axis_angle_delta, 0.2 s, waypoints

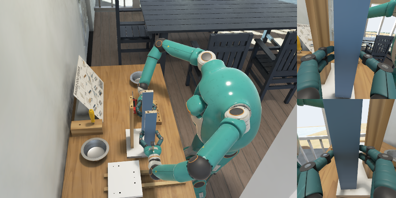R 407 -86 177, 1 100 -4, 100 -1 0, 58, tips 0 -39 145, 12 37 146, -12 37 147. L 412 85 197, 0 -100 4, -100 0 3, 58, tips 0 39 145, 12 -36 147, -12 -37 146. Base. Camera 576 954 1283, -12 -72 -68, -99 13 4

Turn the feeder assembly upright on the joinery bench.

right position: 0.0 0.0 0.0; rotation: -0.24 -0.54 0.80 0.2; gripper: 6.9; thumb: 0.0 -0.7 0.0; index: 0.0 0.8 0.0; middle: 0.0 0.8 0.0
left position: -0.1 0.0 -0.1; rotation: 0.73 0.41 0.55 0.2; gripper: 6.9; thumb: 0.0 0.7 0.0; index: 0.0 -0.8 0.0; middle: 0.0 -0.8 0.0
base: 0.0 0.0 0.0
